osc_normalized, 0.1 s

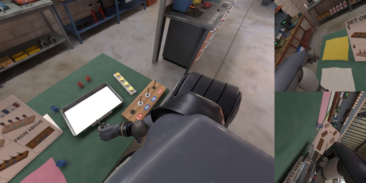R 358 -79 97, 91 -6 -42, 7 100 0, 0, tips 16 38 124, 17 55 126, 7 45 63, -11 43 56, -22 42 51. L 370 560 341, 0 0 -100, -82 -57 0, 96, tips 15 12 123, 21 -106 124, 4 -106 125, -13 -107 122, -28 -104 102. Base. Head -50 55. Camera 97 -55 675, 37 -44 -82, -77 -64 0

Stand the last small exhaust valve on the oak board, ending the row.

[-0.017, -0.064, 0.004, 0.000, 0.000, 0.000, 1.00, 0.000, 0.000, 0.000, 0.000, 0.000, 0.000, 0.000, 0.000, 0.000, 0.000, 0.000, 0.000, 0.000, 0.000, 0.000, 0.000, 0.000, 0.000, 0.000, 0.000, 0.000, -1.00, 0.000, 0.000, 0.000, 0.000, 0.000, 0.000, 0.000, 0.000, 0.000, 0.000, 0.000, 0.000, 0.000, 0.000, 0.000, 0.000, 0.000, 0.000, 0.000, 0.000]
